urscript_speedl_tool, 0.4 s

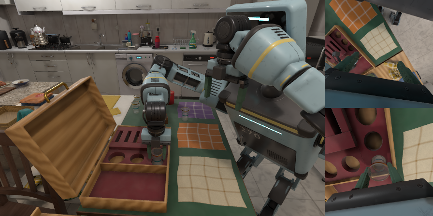R -29 517 568, 0 100 0, 100 0 -7, 47. L 189 249 531, 0 100 0, 59 0 -81, 110. Base. Camera 1386, -1 46 89, 100 1 0

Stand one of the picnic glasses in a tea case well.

speedl(in_tool([0.000, 0.000, 0.002, 0.00, 0.00, 0.00]), a=5) # right
rq_move(102) # right
speedl(in_tool([0.000, 0.000, 0.000, 0.00, 0.00, 0.00]), a=5) # left
rq_move(0) # left
set_base([0.000, 0.000, 0.000])
